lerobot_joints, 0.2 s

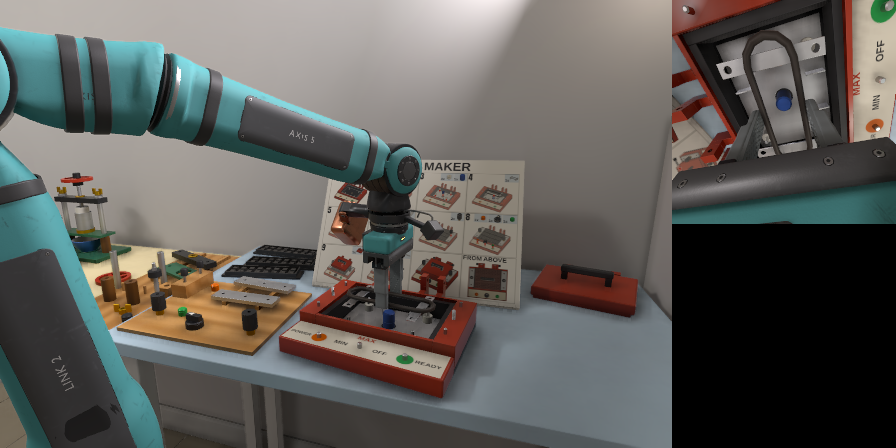R joints 46 -16 124 0 72 -114, 348 -298 66, 0 0 -100, -93 38 0, 51. Camera -349 -310 368, 96 14 -24, 14 -99 -2
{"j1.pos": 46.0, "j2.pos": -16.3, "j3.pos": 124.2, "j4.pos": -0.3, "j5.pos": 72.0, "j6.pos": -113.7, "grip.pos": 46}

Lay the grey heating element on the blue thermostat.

{"j1.pos": 45.9, "j2.pos": -16.1, "j3.pos": 125.1, "j4.pos": -0.2, "j5.pos": 70.8, "j6.pos": -115.2, "grip.pos": 24}
